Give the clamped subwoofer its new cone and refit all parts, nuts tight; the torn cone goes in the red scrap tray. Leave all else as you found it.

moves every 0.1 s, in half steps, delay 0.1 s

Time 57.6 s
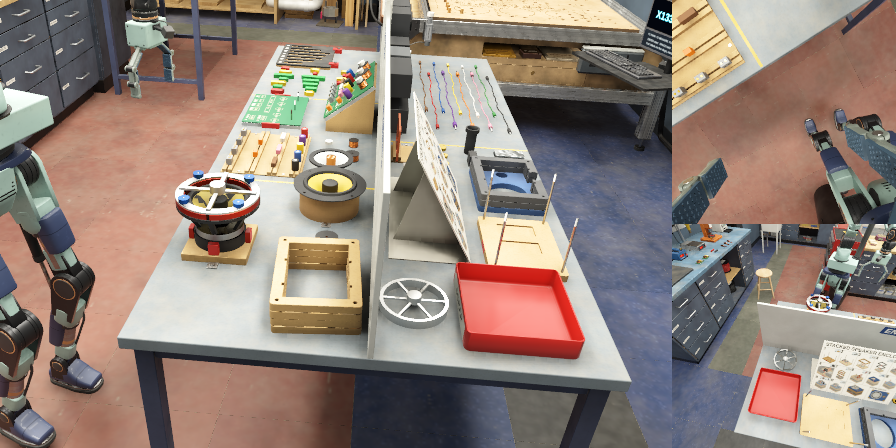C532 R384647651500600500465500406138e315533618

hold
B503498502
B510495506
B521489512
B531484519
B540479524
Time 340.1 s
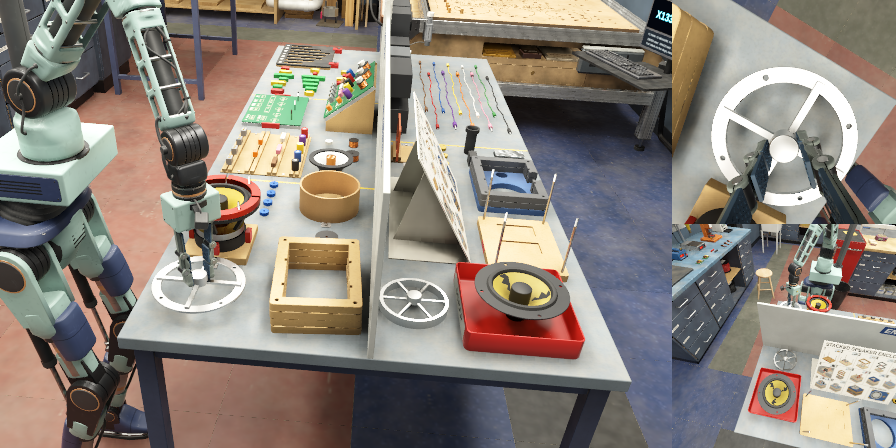C532 R436687506500600500424500435034e398546545

R499384511
R501402518
R502436532
R502470551
R504492581
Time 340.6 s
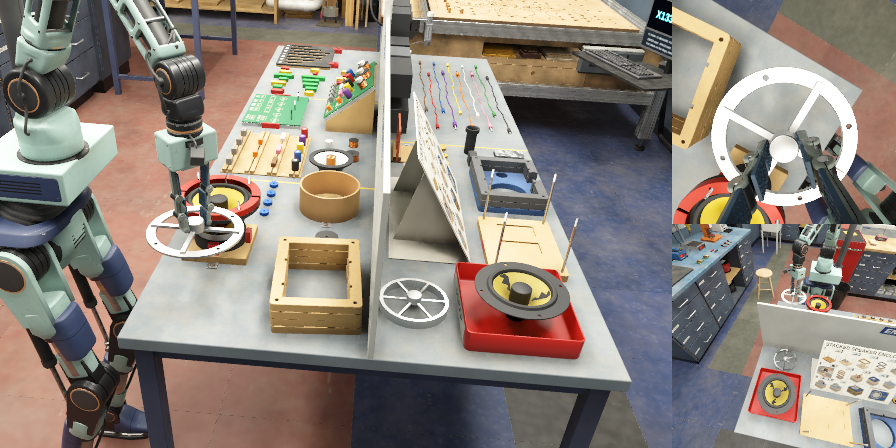C532 R436659510500600500424500435034e382535556

R508498607
R507498626502498501500
R508498632
R506500624
R505502610
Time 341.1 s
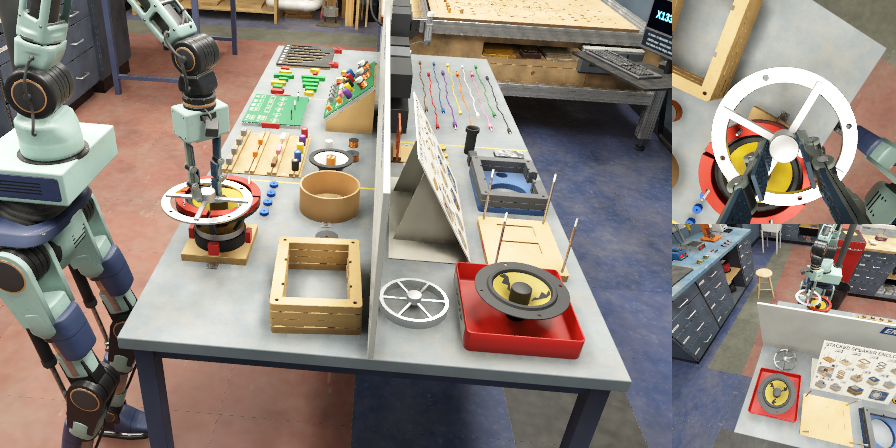C532 R438658539500600500424500435034e374531564

R504504581
R504506550
R501504522
hold
hold
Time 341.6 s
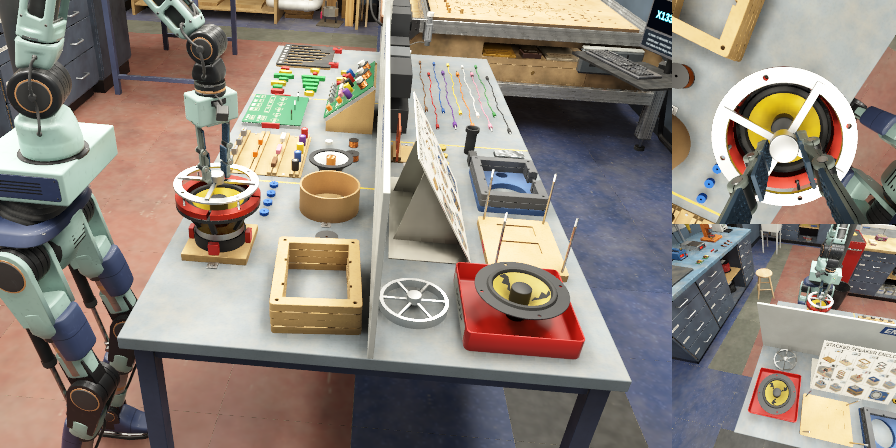C532 R439659559500600500424500435034e373531568

hold
hold
R501498498
R503498495
R503500495
R501504498
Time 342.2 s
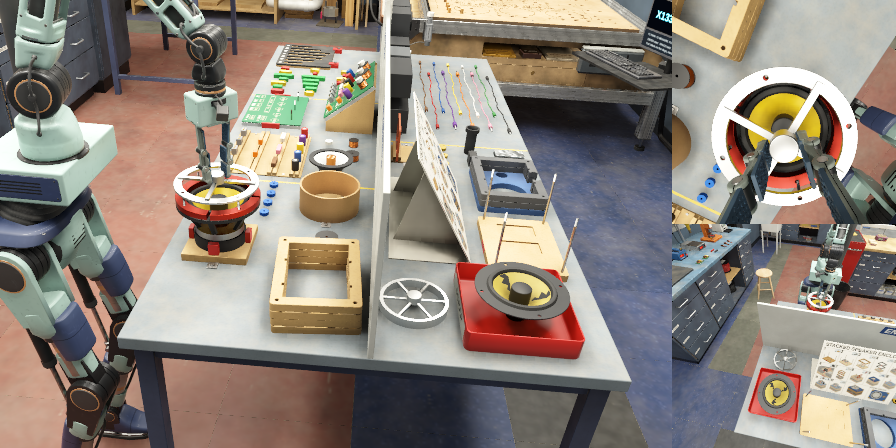C532 R439659558500600500424500435034e373531568

R502506500
R500508500
R500510500
R498510500
R500510500
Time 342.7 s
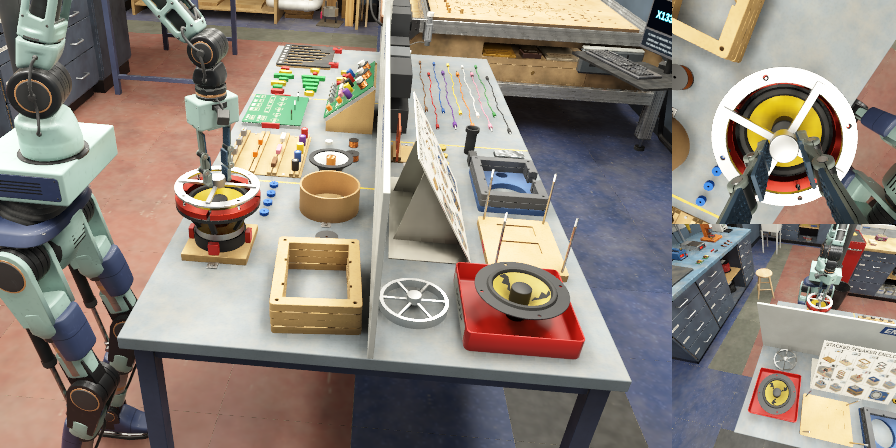C532 R440661558500600500424500435034e375531568

R500510500
R500510500
R500510500
R500510500
R500508500
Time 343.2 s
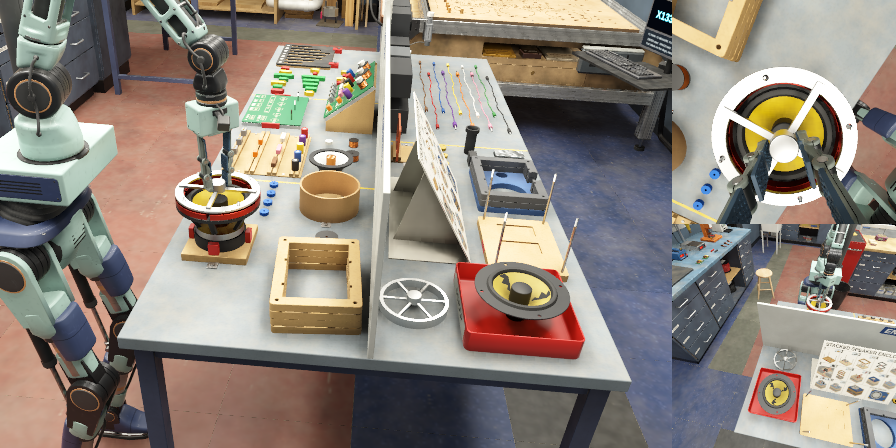C532 R440664558500600500424500435034e377532568

R500504500
hold
R500498500
hold
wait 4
R500500500500500500510
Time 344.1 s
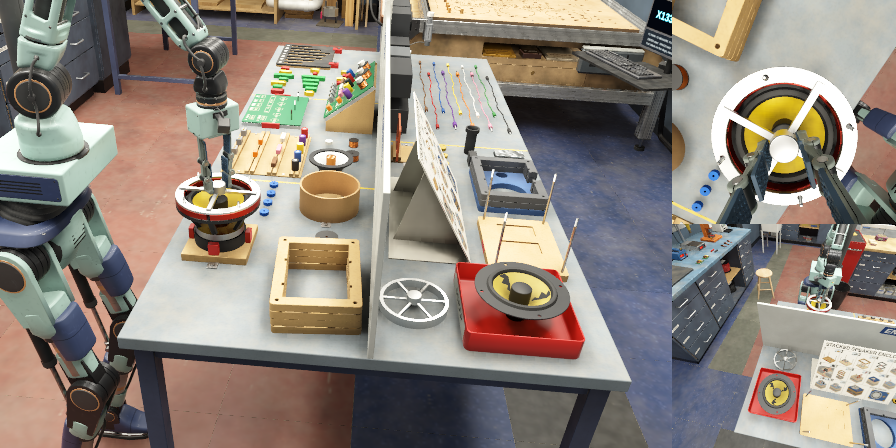C532 R440665558500600500424500435034e378532569

R500500500500500500509
hold
hold
hold
R498490500
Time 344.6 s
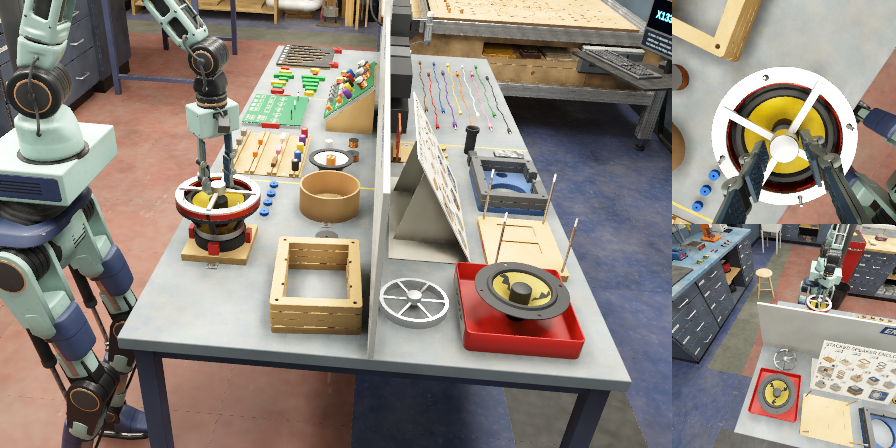C532 R440665558500600500424500435043e378532569

R498474500
R506470517
R517478541
R530488571
R538494596
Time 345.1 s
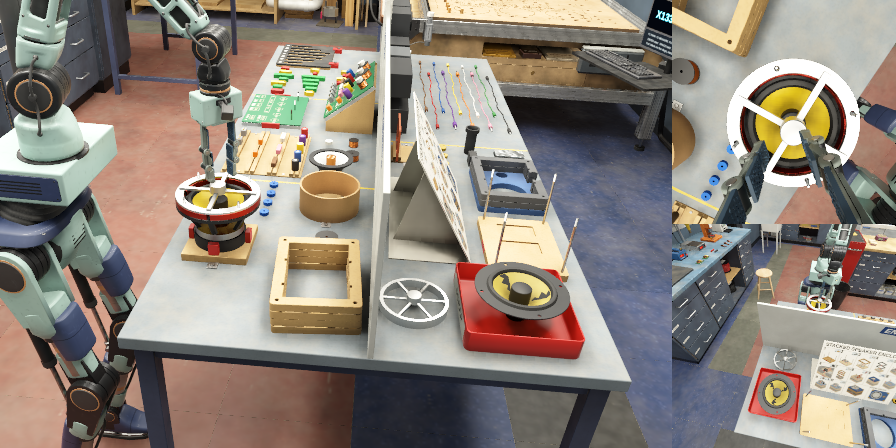C532 R442660564500600500424500435043e375531569

R545498612
R546500618
R549502620
R549506620
R545528614
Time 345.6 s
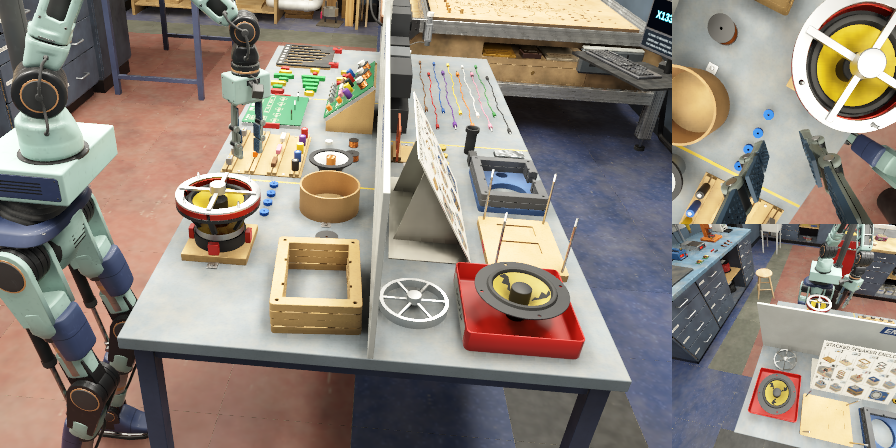C532 R455660595500600500424499435043e384535579

R540554603
R536584584
R525604560
R518612539
R511604520
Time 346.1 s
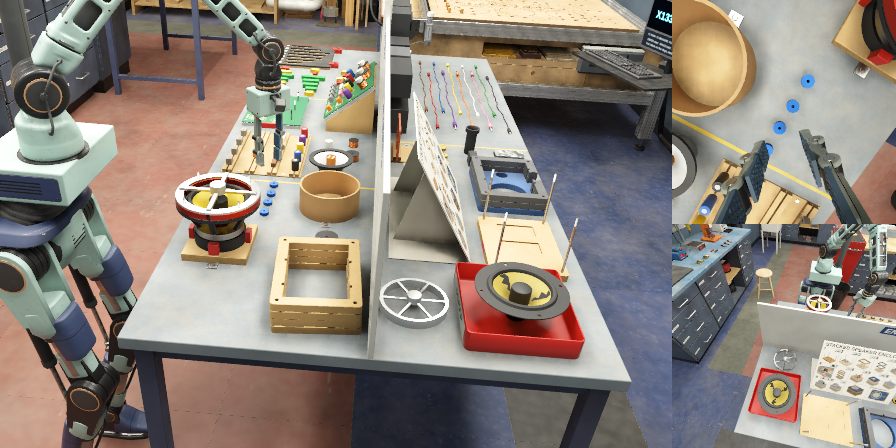C532 R464680618499600500424499435043e400549594

R504582507
R500558500
R501530498
hold
hold
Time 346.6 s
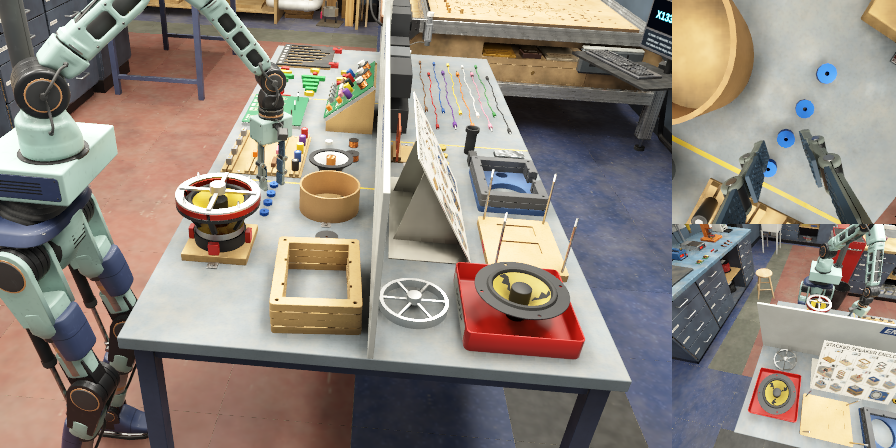C532 R465696620500600500424500435043e410560599

hold
hold
R498514499500500500493
R496528499
R498534499
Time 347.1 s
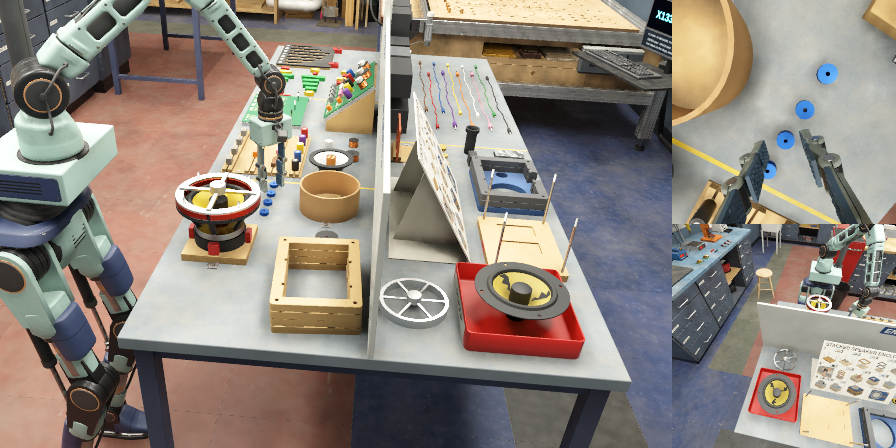C532 R464699620500600500424500435041e410560599

R500530498
R500518500
R500506500
hold
hold
R500500500500500500484
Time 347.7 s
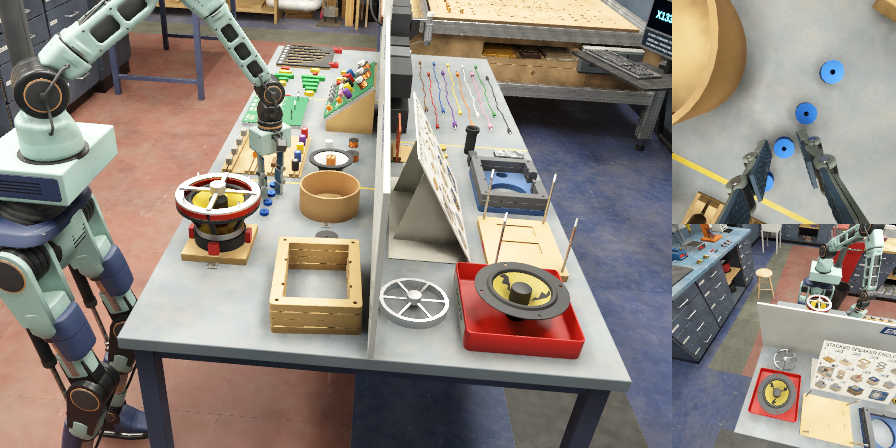C532 R464704619500600500424500435036e413564600

hold
hold
hold
R500498500
R500482500
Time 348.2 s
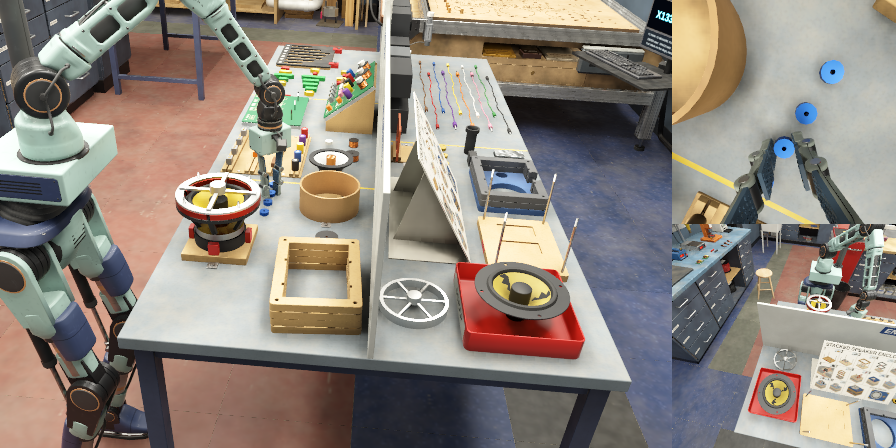C532 R464704619500600500424500435024e413564600

R500464500500496500495
R500448498500470500500
R497438497498440500500
R495424495498416500500
R492414492500402500500
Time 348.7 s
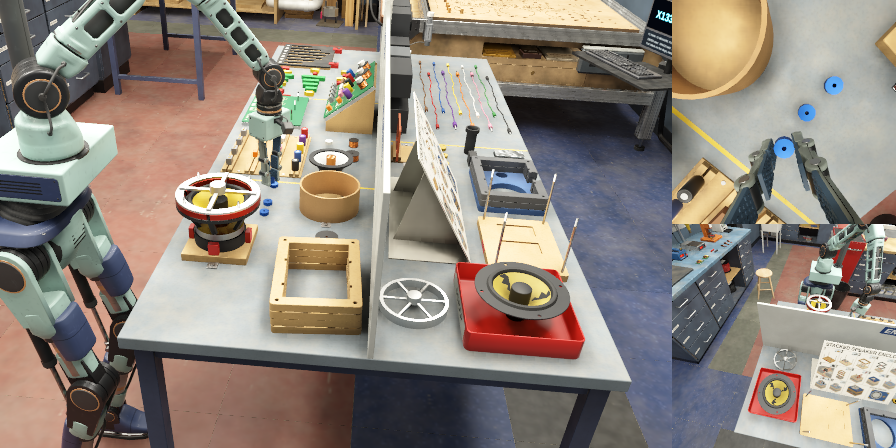C532 R464691619500600500448500415023e409557596

R485412483500396500500
R478418477500394500500
R470426470498396500500
R461432460498394500500
R452446450498396500500
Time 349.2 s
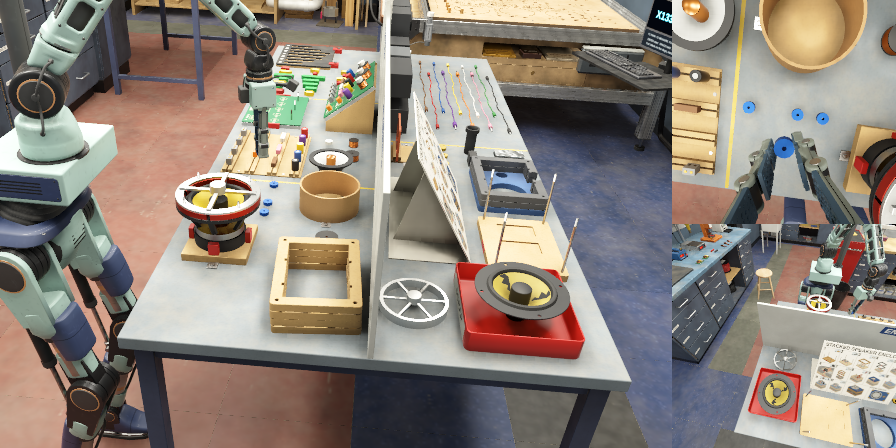C532 R458669613501600500542500409023e398544581

R447460443498394500500
R441478438499394502500
R439490437499394502500
R438498435498396500500
R436500436498394500500
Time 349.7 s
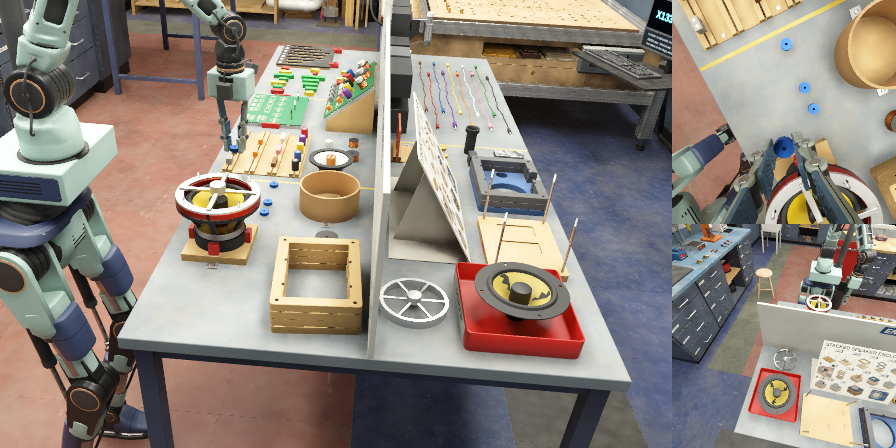C532 R443661597501600501599500486023e383534568

R436502436498394500500
R438502435499396502500
R444502442499404502500
R450504451498414500500
R464508464498436500500
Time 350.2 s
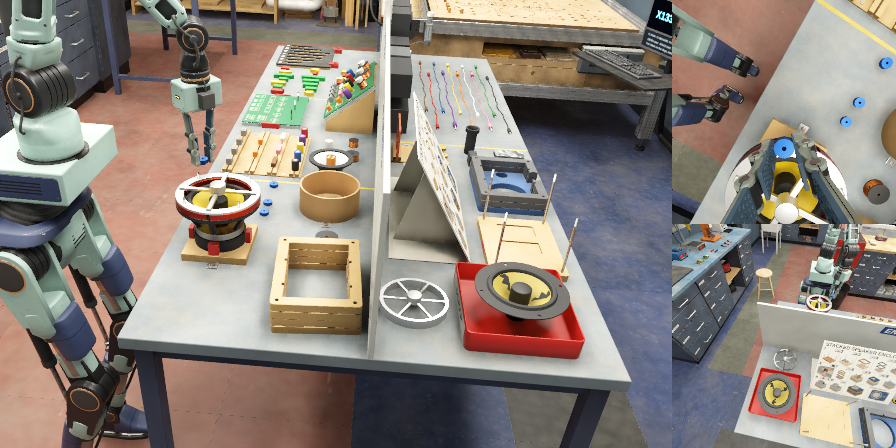C532 R426661580500600501570499572023e366529565

R478508477498458500500
R491504488498480500500
hold
hold
hold
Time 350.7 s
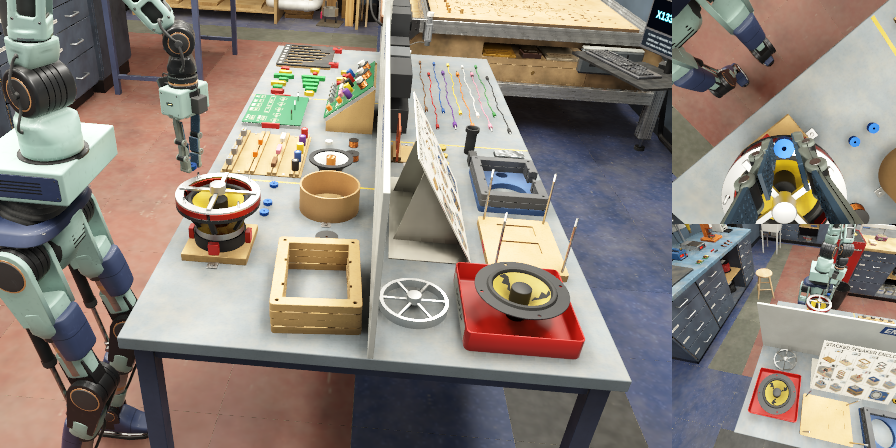C532 R422662576500600500549500587023e361528566

R500500500500498502500
R504498499
R508496498500500500500
R510498498
R510498498
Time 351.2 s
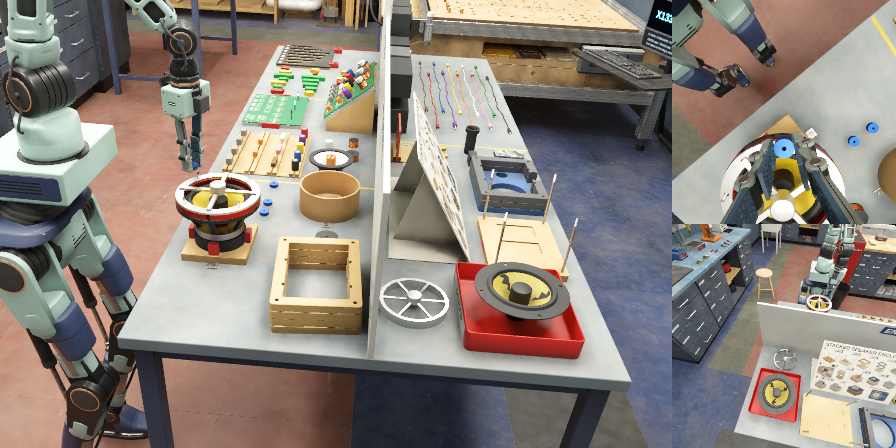C532 R423662576500600500548500588023e362528565

R512500497
R509500496
R508500498
R506500499
R504502499
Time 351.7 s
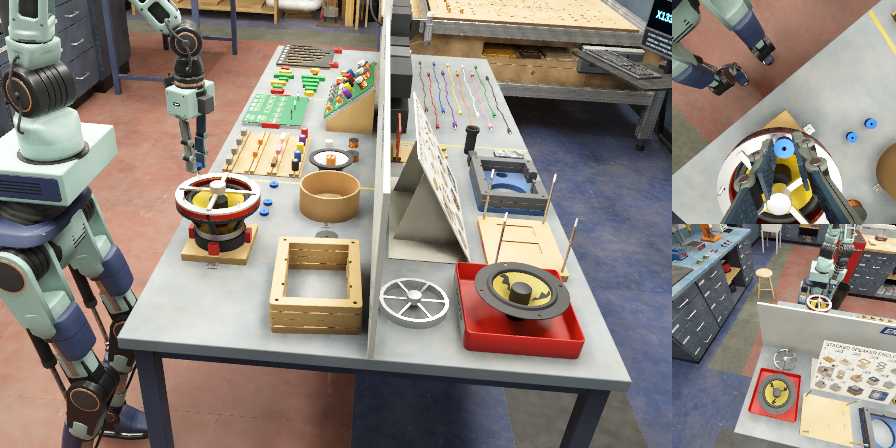C532 R425661575500600500548500588023e364529564

R502504500
R502506500
R500508500
R500510500
R500510500
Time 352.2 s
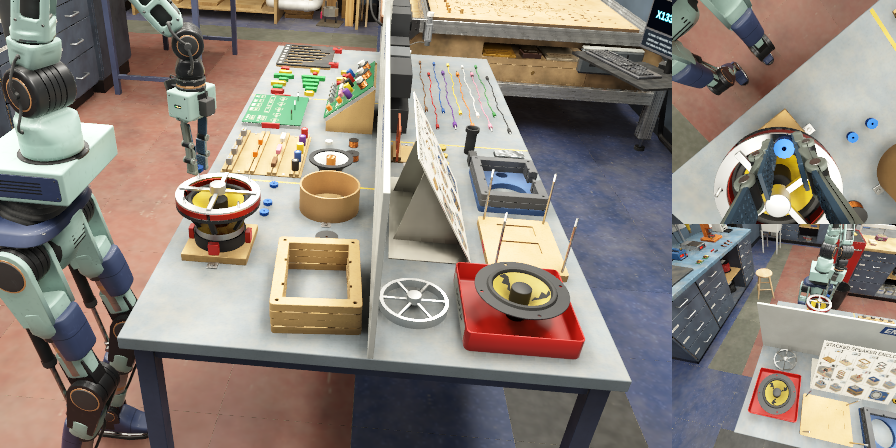C532 R426663575500600500548500588023e365529563

R500508500
R500508500
R500510500
R500508500
R500504500
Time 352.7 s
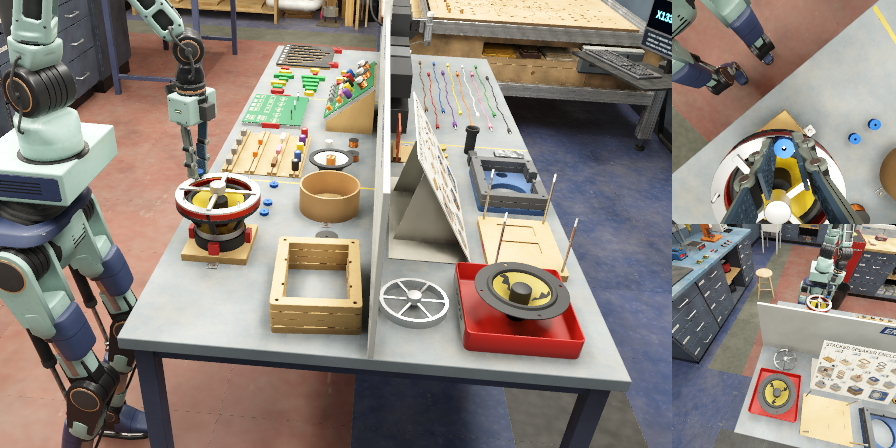C532 R426666575500600500548500588023e368530562

hold
hold
R500502500500546500500
R500502500502594500500
R500502500502612500500
R500502502500614500500
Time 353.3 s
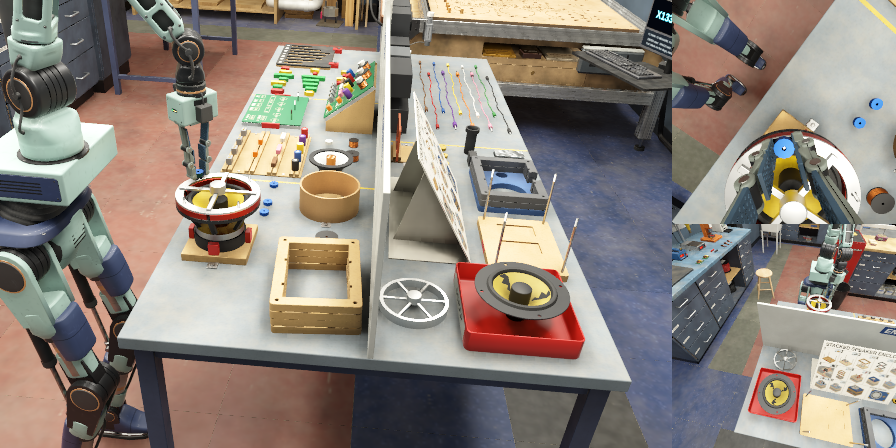C532 R426666575500600500567500574023e368530563

R500502502500614500500
R500502502500614500500
R500502502500612500500
R500502502502612500500
R500502502502612500500
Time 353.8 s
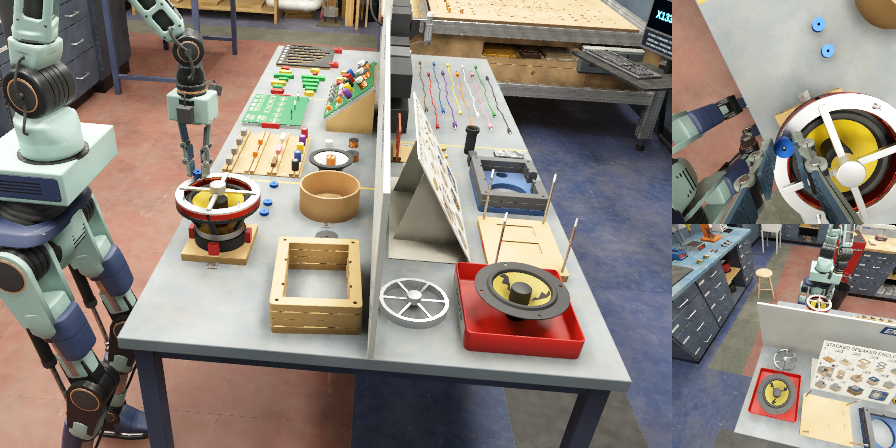C532 R426666575500600500595500468023e368529565

R500502502502612500500
R500502502500612500500
R501502504500614500500
R501502504502612500500
R501502504502612500500
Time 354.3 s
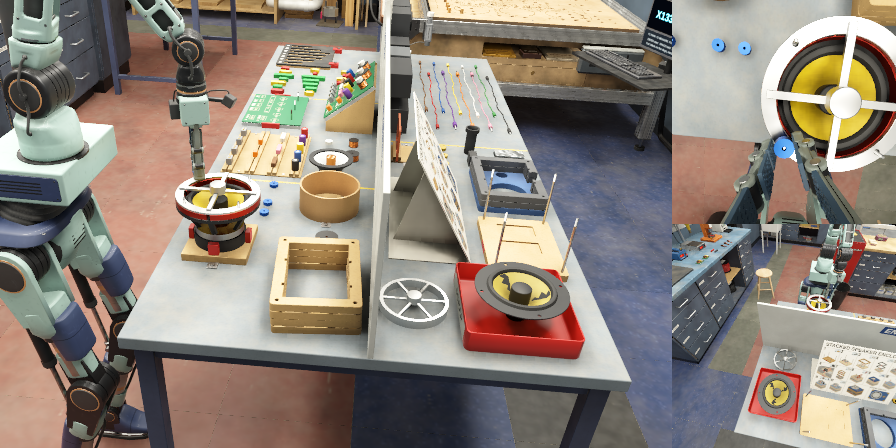C532 R426666575500600500518500402023e368529566

R501502504502612500500
R501502504502612500500
R501502504502612500500
R501502504502612500500
R501502504502612500500
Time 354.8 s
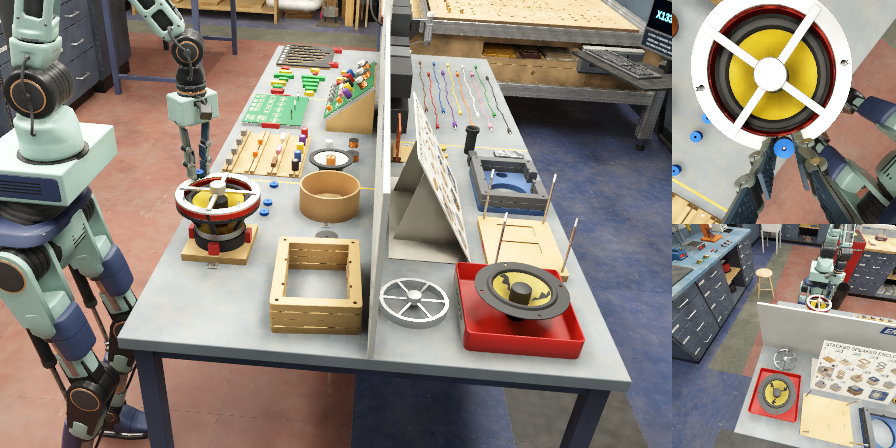C532 R426666574500600499423499436023e368529568

R501500504502610500500
R501502504502612500500
R501502504501612498500
R501500504501614498500
R501500504502614500500
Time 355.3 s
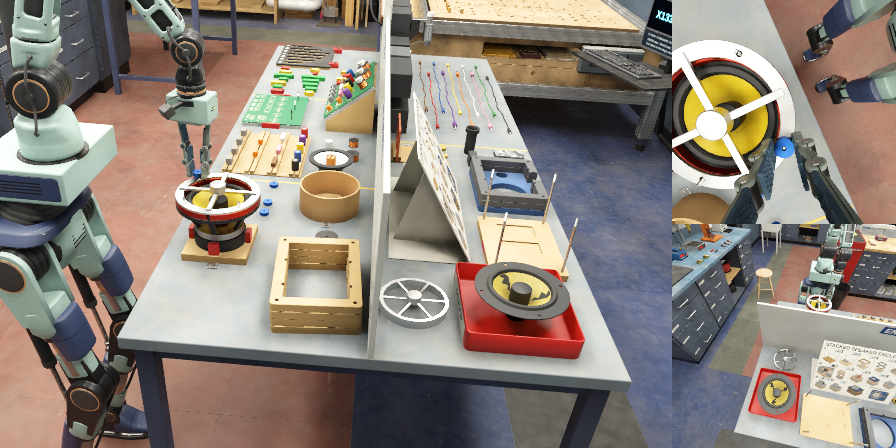C532 R426666574500600500406500535023e368529569

R503500503502612500500
R503500503502604500500
R503500503502564500500
R503500503502524500500
hold
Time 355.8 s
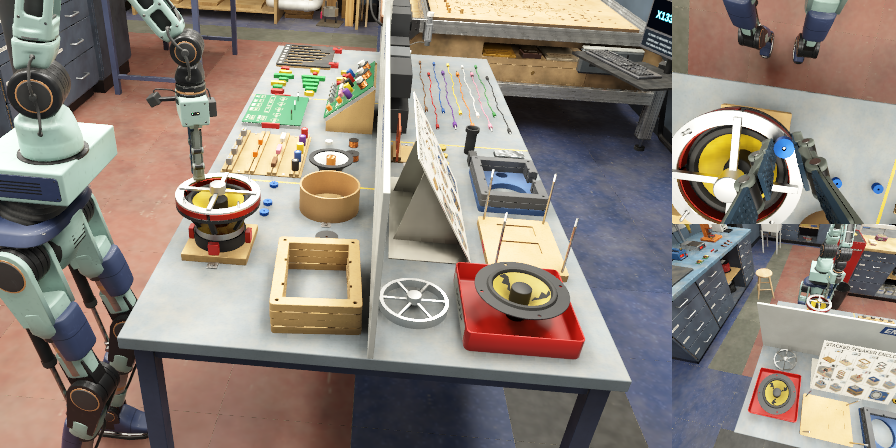C532 R426666574500600500470500595023e367529570

hold
R500500500500500500500
hold
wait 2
R500500500500500500510
hold
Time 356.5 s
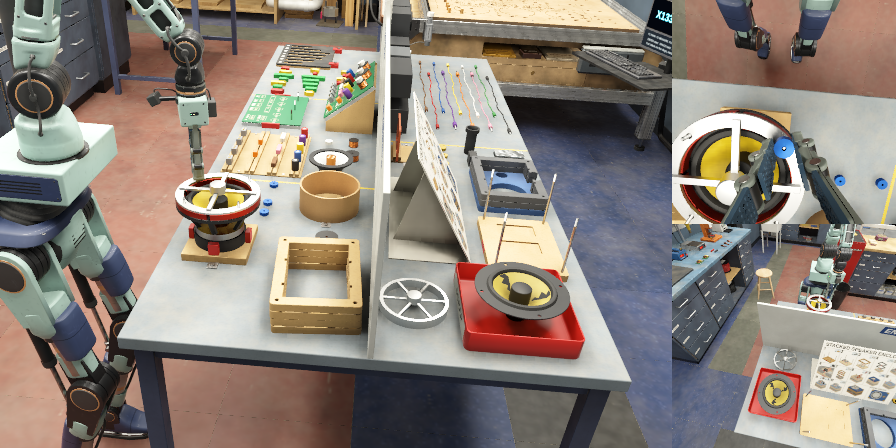C532 R426666574500600500472500596023e367529570

hold
hold
R500500500500496500500
R500500502500460500500
R503500503500416498500
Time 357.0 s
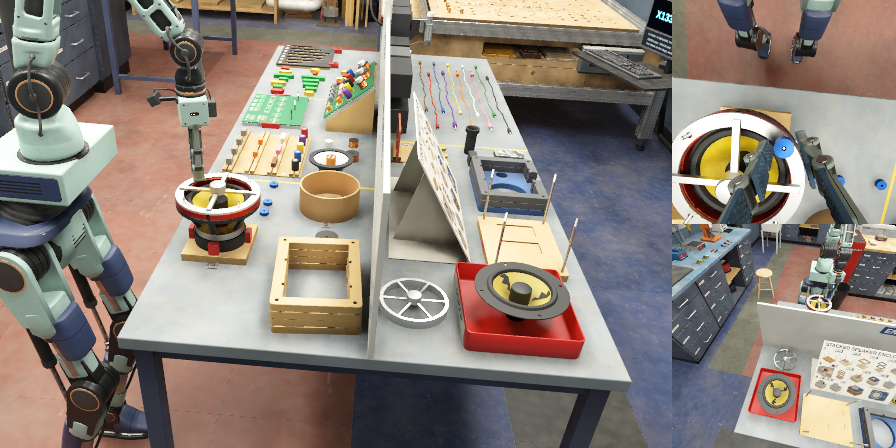C532 R426666574500600500468500595033e367529570

R502500501500392498500
R500500500500386500500
R500500500500384500500
R500500500500382500500
R500500500500384500500
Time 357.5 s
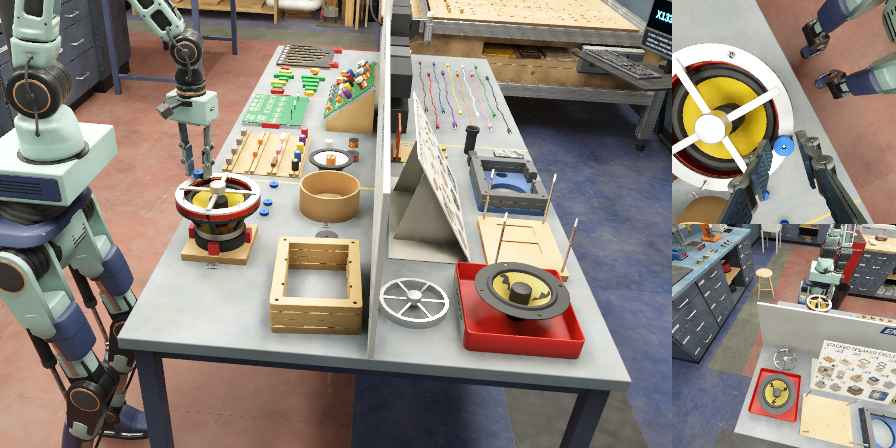C532 R426666575500600500402500521033e367529569

R500500500500384500500
R500500500498382499500
R500500500498382499500
R500500498500382500500
R500500498500384500500
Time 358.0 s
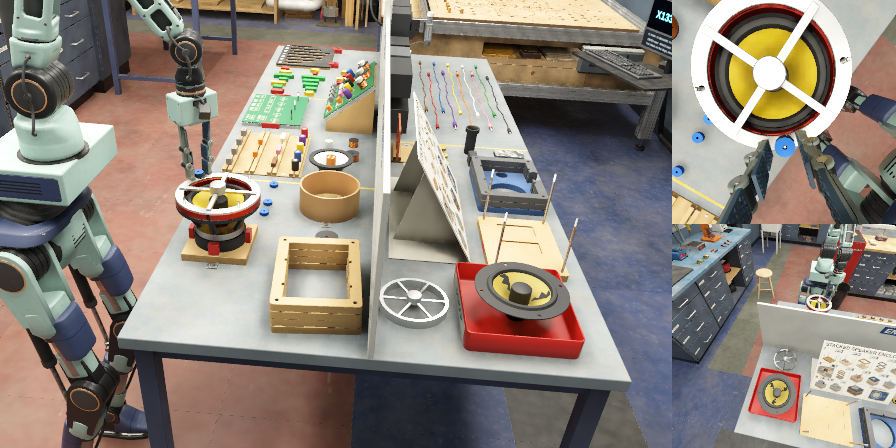C532 R426666575500600500429500429033e367529568

R500500500498384500500
R500500500498382500500
R500500500500382500500
R500500500500384500500
R500498500498382500500
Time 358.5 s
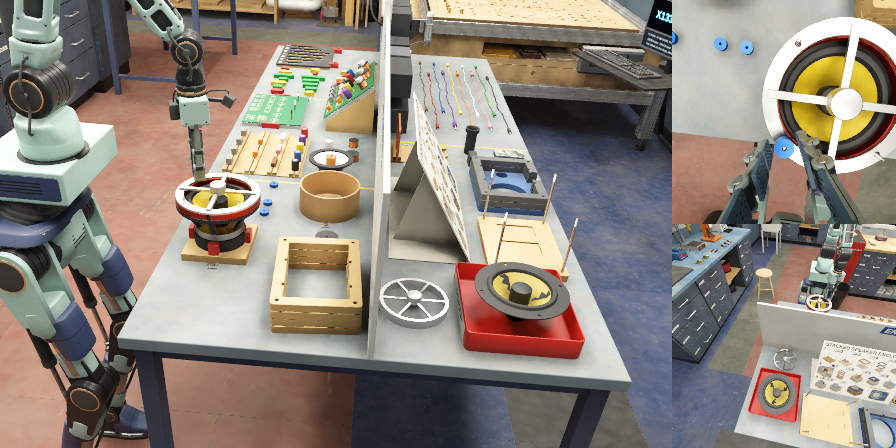C532 R426666575500600500541500409033e368529567

R500500500498382500500
R500500498500382500500
R500500498500382500500
R500500500500382500500e499500488
R500500500500384500500
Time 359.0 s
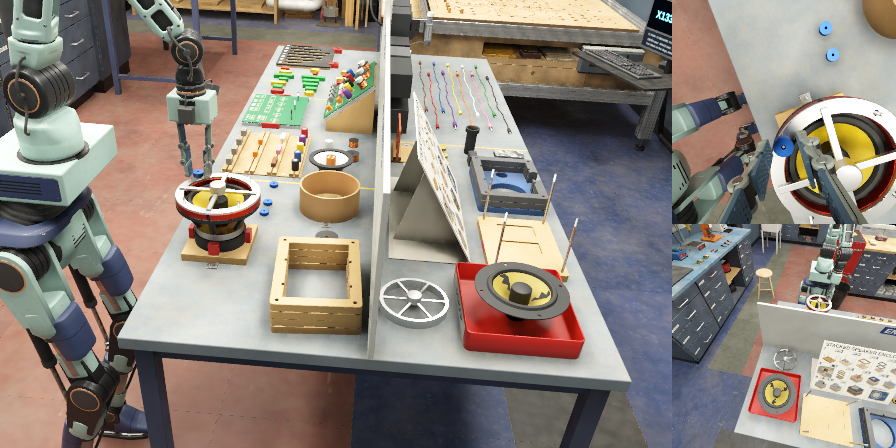C532 R426666575500600500600500497033e368529565

R500500498500384500500
R500500500498382500500
R500500500498382500500
R500500500500384500500
R500500498500420500500
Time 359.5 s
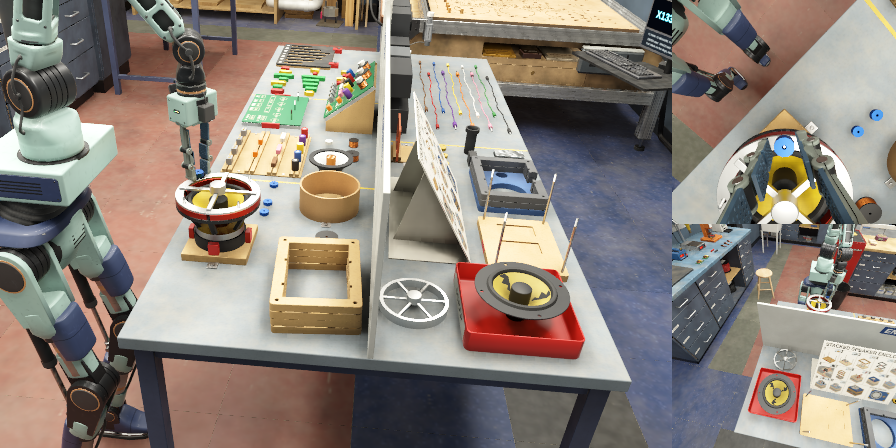C532 R426666575500600500547500588033e368530563

R500500500500466500500
hold
hold
R500500500500500500487
hold
hold
